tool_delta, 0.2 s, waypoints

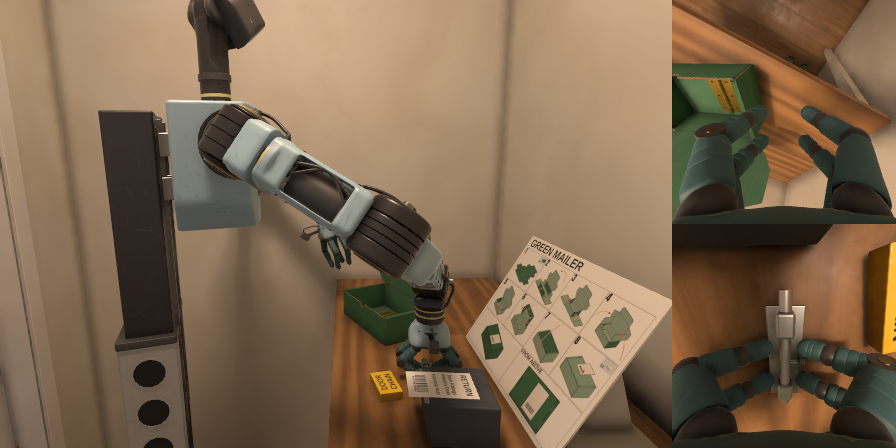R 188 486 779, 0 100 0, -100 0 10, 20, tips 19 -17 109, 19 19 109, -19 19 109, -19 -17 109. L 7 344 1192, 30 95 -5, -38 17 91, 34, tips 19 25 131, 19 -25 131, -19 -25 131, -19 25 131. Base. Camera 1260, 0 19 98, 100 1 0

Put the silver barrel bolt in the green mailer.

R500500490500500501485t500506496i500489494m500489494r500509495 L499500500500500500499t500499500i500500500m500500500r500500500 B500500500
